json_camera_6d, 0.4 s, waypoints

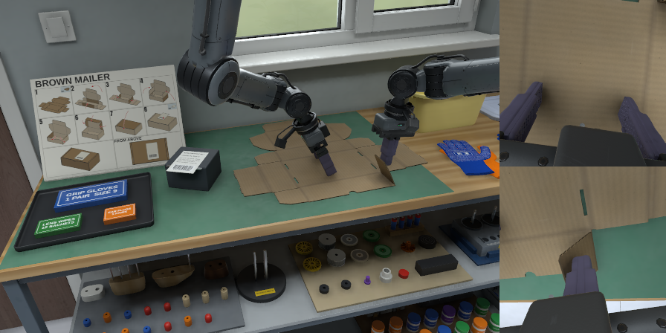R 360 -19 1044, -6 88 46, 97 -6 24, 0. L 215 -14 1134, 46 74 49, 16 48 -86, 94. Base. Camera 1376, -6 -87 -49
{"right": {"position": [0.360, -0.019, 1.044], "rotation": [-0.238, -0.466, 0.852, 0.969, -0.057, 0.240], "gripper": 0.000}, "left": {"position": [0.215, -0.014, 1.134], "rotation": [0.875, -0.473, -0.104, 0.156, 0.478, -0.864], "gripper": 0.094}, "base": [0.000, 0.000, 0.000]}

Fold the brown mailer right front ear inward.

{"right": {"position": [0.335, 0.015, 1.055], "rotation": [-0.239, -0.467, 0.852, 0.952, 0.059, 0.300], "gripper": 0.000}, "left": {"position": [0.216, -0.008, 1.136], "rotation": [0.875, -0.471, -0.109, 0.150, 0.479, -0.865], "gripper": 0.094}, "base": [0.000, 0.000, 0.000]}
